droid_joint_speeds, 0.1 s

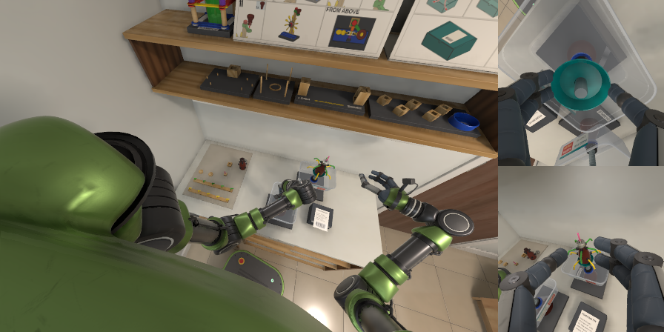R joints 26 13 103 87 -109 42, 602 -223 455, 72 61 -34, 61 -79 -12, 32, tips 0 -25 145, 12 24 147, -12 24 147. L joints -35 8 91 -40 -96 -97, 481 27 197, 0 -1 -100, 59 81 -1, 63, tips 0 41 145, 12 -39 146, -12 -39 146. Torso joints 786. Base. Camera 96 32 1019, 48 26 -83, 48 -88 0

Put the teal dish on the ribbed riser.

[0.00, 0.00, 0.00, 0.00, 0.00, 0.00, 0.74, 0.000, 0.000, 0.000, 0.000, 0.000, 0.000, 0.000, 0.000, 0.000, 0.00, 0.00, 0.00, 0.00, 0.00, 0.00, 0.53, 0.000, 0.075, 0.003, 0.000, -0.067, 0.004, 0.000, -0.068, 0.007, 0.000, 0.000, 0.000, 0.00]
